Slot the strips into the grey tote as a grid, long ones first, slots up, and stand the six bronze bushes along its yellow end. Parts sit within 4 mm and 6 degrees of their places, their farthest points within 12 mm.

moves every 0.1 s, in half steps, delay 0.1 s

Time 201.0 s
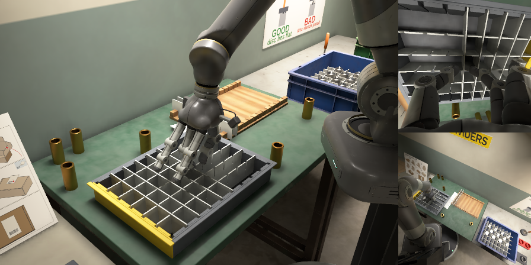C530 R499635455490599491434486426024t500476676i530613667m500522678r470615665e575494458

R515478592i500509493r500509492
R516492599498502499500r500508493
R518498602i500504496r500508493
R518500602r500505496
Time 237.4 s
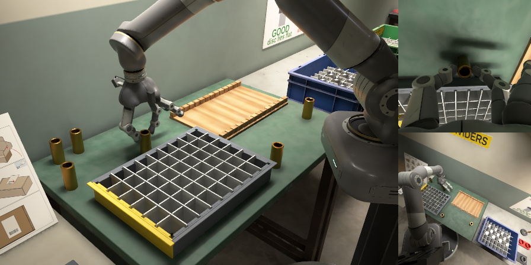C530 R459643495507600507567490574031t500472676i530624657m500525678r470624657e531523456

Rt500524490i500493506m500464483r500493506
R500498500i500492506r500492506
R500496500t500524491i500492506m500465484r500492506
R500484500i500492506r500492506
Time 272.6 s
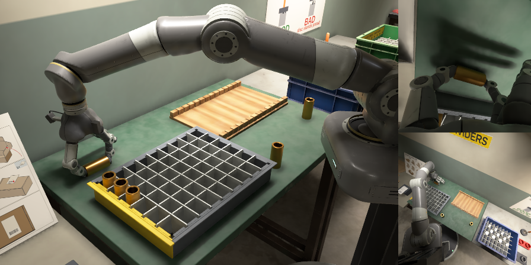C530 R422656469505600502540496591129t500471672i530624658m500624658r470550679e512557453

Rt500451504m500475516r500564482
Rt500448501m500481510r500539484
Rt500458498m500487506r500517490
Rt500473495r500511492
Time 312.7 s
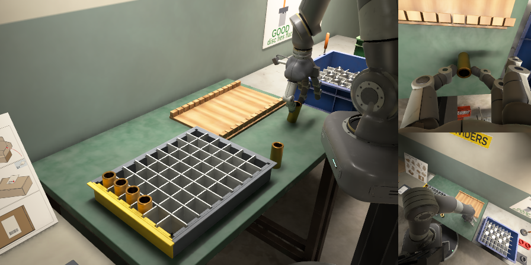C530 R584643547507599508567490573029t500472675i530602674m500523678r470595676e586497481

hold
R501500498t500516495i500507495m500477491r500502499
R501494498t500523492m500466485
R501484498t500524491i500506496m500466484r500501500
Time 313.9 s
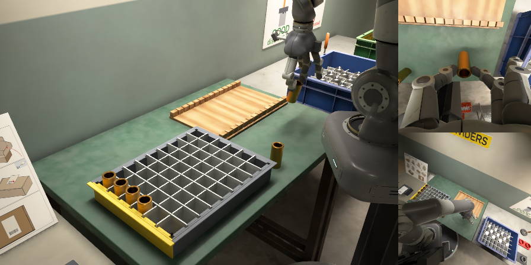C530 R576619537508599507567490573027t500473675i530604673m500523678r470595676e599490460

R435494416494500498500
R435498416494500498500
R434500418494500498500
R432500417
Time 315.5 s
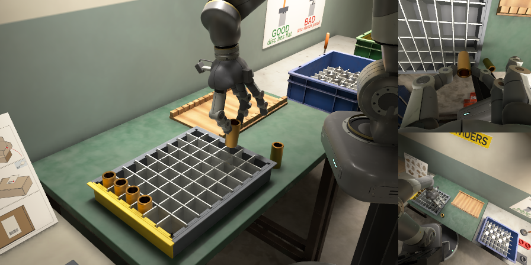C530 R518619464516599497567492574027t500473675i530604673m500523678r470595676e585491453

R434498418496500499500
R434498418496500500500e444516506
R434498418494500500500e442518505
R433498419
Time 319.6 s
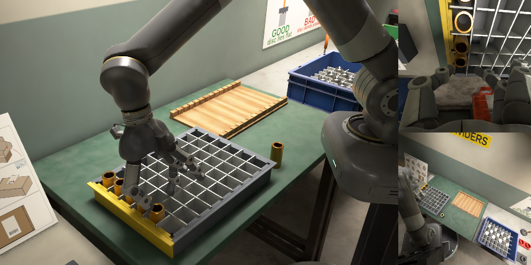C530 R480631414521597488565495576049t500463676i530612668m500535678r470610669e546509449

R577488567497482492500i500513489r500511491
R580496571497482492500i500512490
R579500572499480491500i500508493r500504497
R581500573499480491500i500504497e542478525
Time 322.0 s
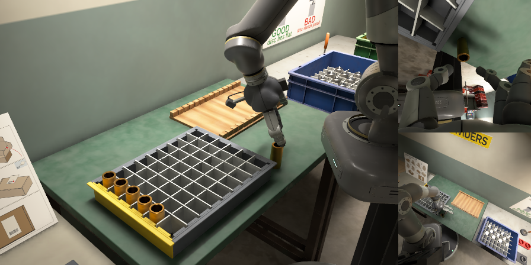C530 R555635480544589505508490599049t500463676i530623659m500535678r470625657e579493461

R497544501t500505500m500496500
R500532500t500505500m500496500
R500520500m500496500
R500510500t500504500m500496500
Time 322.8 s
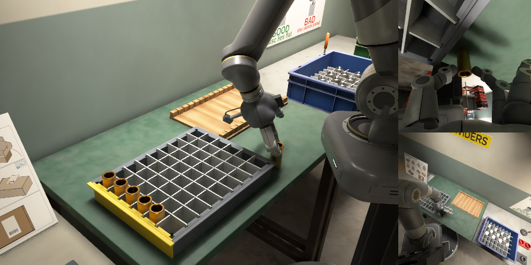C530 R554644480544589505508490599032t500471676i530622659m500526678r470625657e571496464

Rt500509498i500501499m500489497r500497502
Rt500518494i500497502m500475490r500494505
Rt500525491i500494505m500466484r500493506
Ri500492506r500492506
Rt500524491i500494504m500466485r500492506
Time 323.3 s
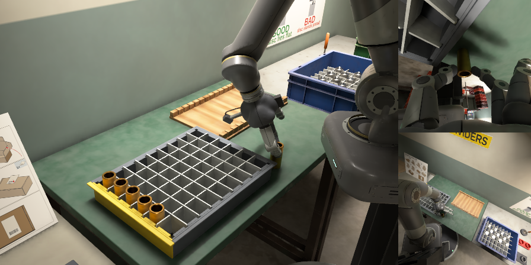C530 R554644480544589505508490599028t500473675i530615665m500524677r470619662e571496464

R500498500i500496503r500492506
Ri500499501r500492505
Rm500466484r500492505
Rr500492505
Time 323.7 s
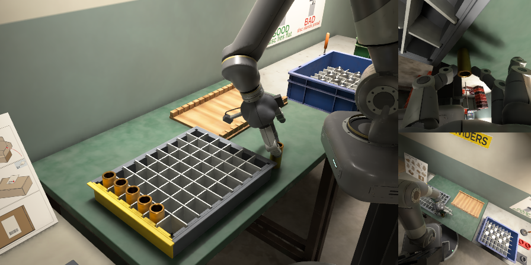C530 R554644480544589505508490599027t500474675i530608670m500524677r470608669e571496464

R500496500r500492505
R499492502r500492504
R499490502
R497486503
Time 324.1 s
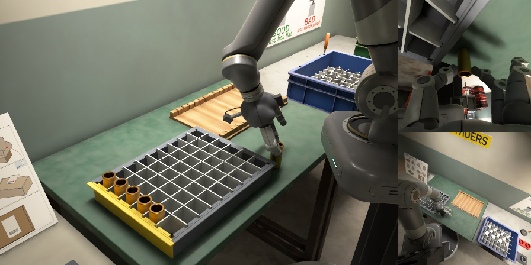C530 R554643481544590505508490599027t500474675i530608670m500524677r470599675e572496464

R495484502i500499500r500497501
R497488503
hold
R500498500i500495503
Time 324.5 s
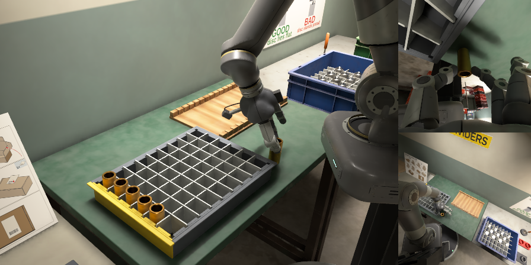C530 R554641481544590505508490599027t500474675i530607671m500524677r470595676e574495463

Ri500493504
hold
R497488501
R494472504i500497501
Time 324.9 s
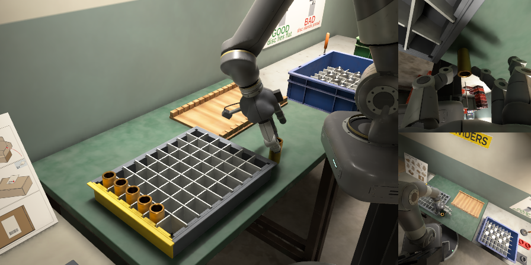C530 R554640481544589505508490599027t500474675i530601674m500524677r470595676e574495463

R488452508500502500500
R483438510500504500500
R474430507500506500500i500497501
R467432496501508498500
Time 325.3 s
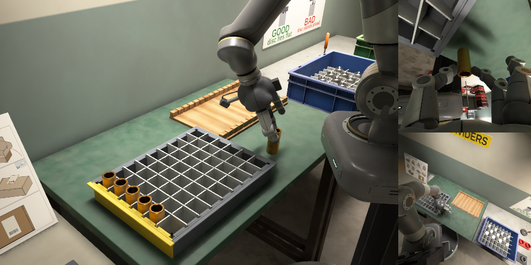C530 R550629483544590504510490599027t500474675i530598675m500524677r470595676e582492459

R450450474499512497500
R434470454499516497500
R426486442501518498500
R425496435500518500500e454516514
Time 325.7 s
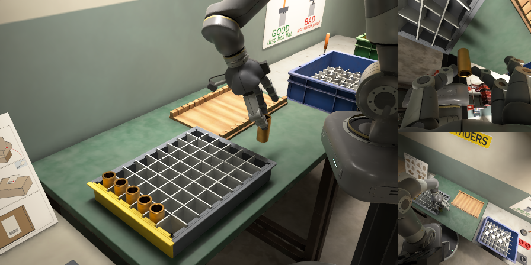C530 R538620476545589500520490597027t500474675i530596676m500524677r470595676e578493458

R426500432498518499500
R426500432497518501500
R428500428497518501500
R434498428500518500500
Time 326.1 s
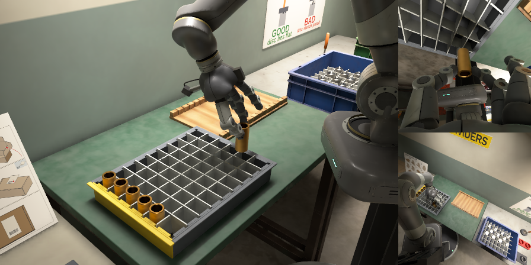C530 R522620461545589494533490594027t500474675i530596676m500524677r470595676e567497460

R436498427499518502500
R439500426497518501500
R442500425497518501500
R442500423499516502500
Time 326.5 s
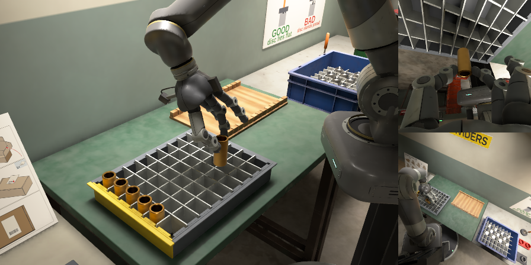C530 R508620444544589487546490588027t500474675i530596676m500524677r470595676e557502458

R448498421499516502500
R450498420499516502500
R451498422497516501500
R453500423498514499500e465524486
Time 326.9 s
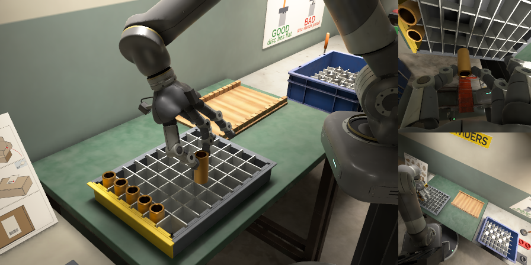C530 R496620427542589482556490582027t500474675i530596676m500524677r470595676e549507454

R456500426499514502500e467524487
R458500432499514502500
R465502441497512501500
R472506450497508501500
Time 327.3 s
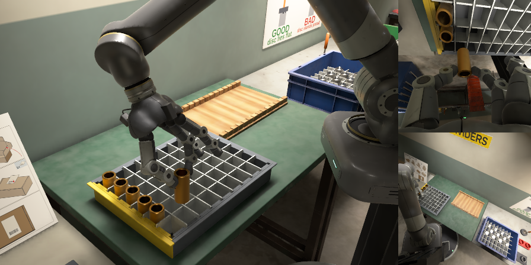C530 R487620410540589478564490576027t500474675i530596676m500524677r470595676e541513450

R480508468499506502500
R491508486
R497504497
hold
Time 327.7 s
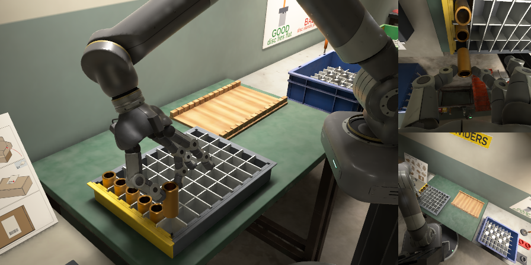C530 R483622404539589476567490574027t500474675i530596676m500524677r470595676e539515448

R500500500
hold
hold
R502508501
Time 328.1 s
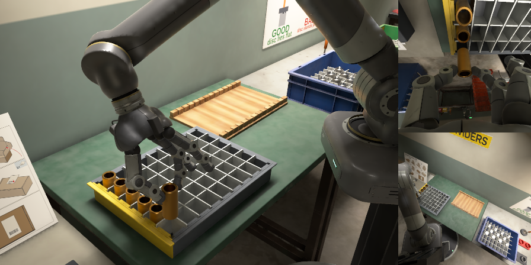C530 R483622404539589476567491574027t500474675i530596676m500524677r470595676e539515448

R502518501
R501528498
R498532499
R500534500
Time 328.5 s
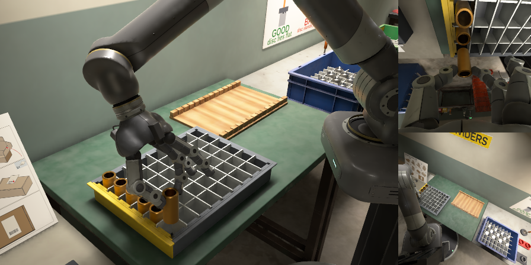C530 R483627404539589476567491574027t500474675i530596676m500524677r470595676e537517448

R499534502
R499538502
R499542502
R502538501
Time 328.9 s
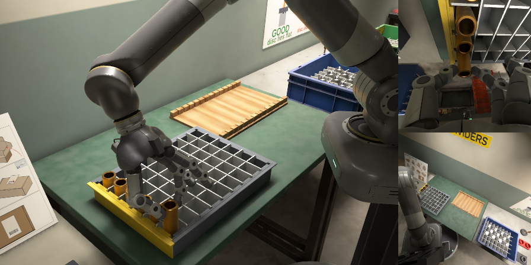C530 R483636404539589476567491574027t500474675i530596676m500524677r470595676e533521448

R502526501
R500518500
R500512500
hold
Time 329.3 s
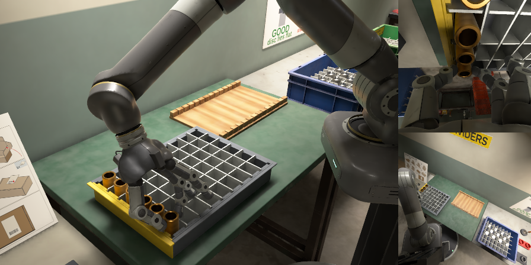C530 R483642404539589476567491574027t500474675i530596676m500524677r470595676e531522447

R499506502i500498501m500466485
R499506502502500501500
hold
hold
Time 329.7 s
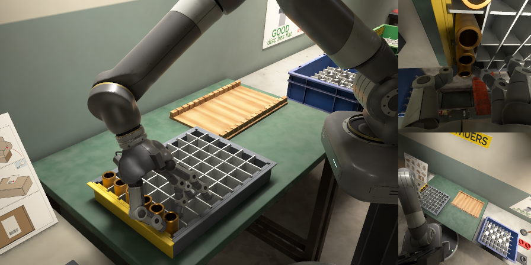C530 R483642404538589477567491574027t500474675i530596676m500524678r470595676e532522447

Rt500517494i500499500m500473490
R499504502t500506498i500499500m500490497
Rt500499500i500501500m500501500
R499500502t500498500i500501500m500501500
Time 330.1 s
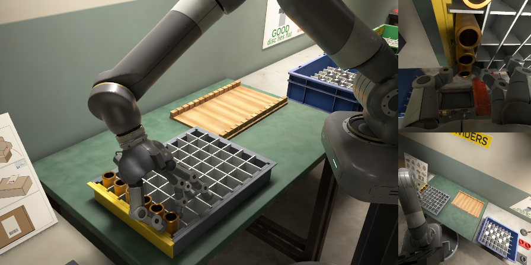C530 R483642404538589476567491574029t500474675i530595676m500526678r470595676e532522447

R499490502t500496500m500502499
R500476500t500495500m500502499e508490507
R500452500t500489500i500515492m500509499r500514493
R499434502503500503500t500491501i500519489m500509500r500520489
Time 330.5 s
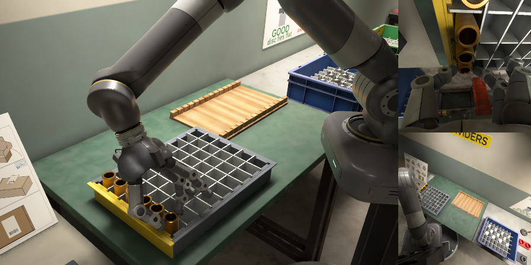C530 R483638404538589477567491574036t500470675i530596676m500529678r470595676e534520448

R498430506510500513500t500493501i500519488m500506501r500522486
R496436511516498519500i500515489r500515489
R492448514521496523500t500498500i500511491r500511492
R492460514522496526500i500508494r500507495
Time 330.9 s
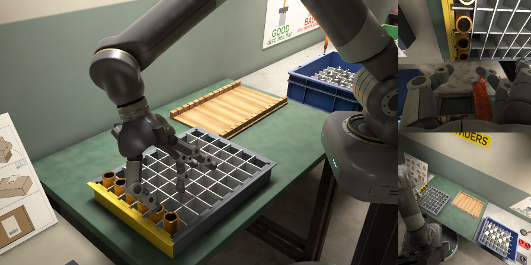C530 R482624406528595485567492574051t500462676i530618662m500537678r470619662e545510445

R492466514524498527500
R494466515524498527500i500502498
R492466514524496527500r500501499
R492468514524496527500i500501499r500501499
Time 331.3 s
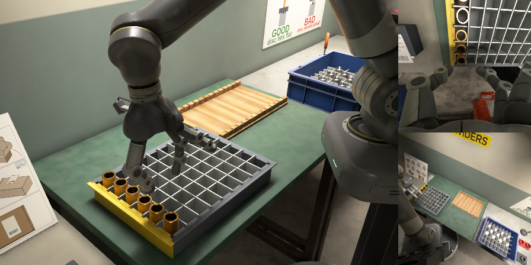C530 R480616410509600502567493574052t500461676i530623658m500537678r470624658e557502440

R493470512522498526500i500505496
R493472512520498525500i500505496
R494476510517498522500i500502498
R494480509515500517500
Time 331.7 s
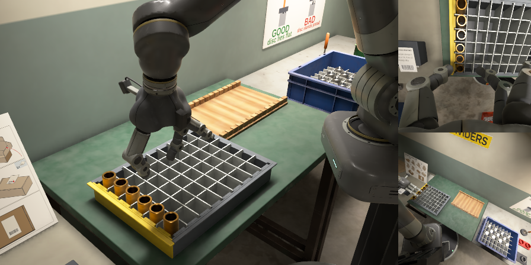C530 R477610413489598517567494574052t500461676i530625656m500537678r470624657e566498437

R496488505511500511500
R499494504506500507500i500502498
Ri500503497
hold
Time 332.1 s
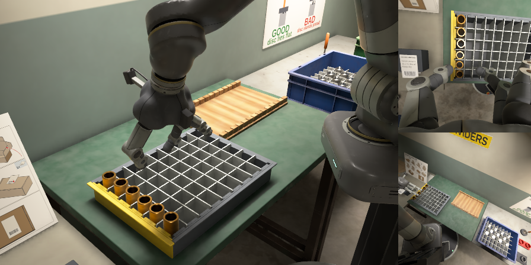C530 R477607414482595524567495574052t500461676i530622659m500537678r470625657e569497436

hold
hold
R500498500i500504496
hold
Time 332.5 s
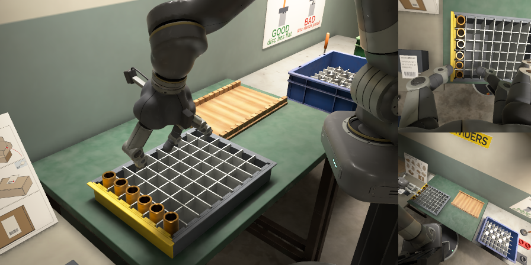C530 R477607414482595524567494574052t500461676i530622659m500537678r470625657e568497436

hold
hold
hold
hold
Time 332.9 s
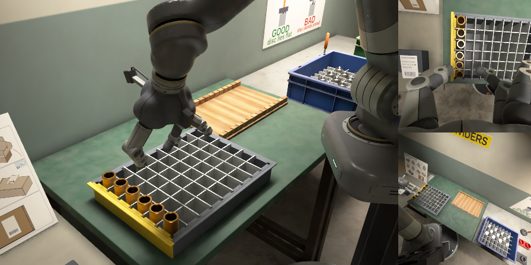C530 R477607414482595524567494574052t500461676i530622659m500537678r470625657e568497436

hold
hold
hold
hold
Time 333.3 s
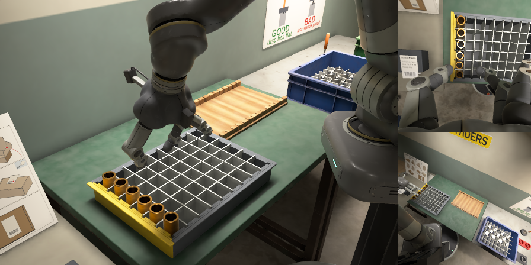C530 R477607414482595524567494574052t500461676i530622659m500537678r470625657e568497436

done
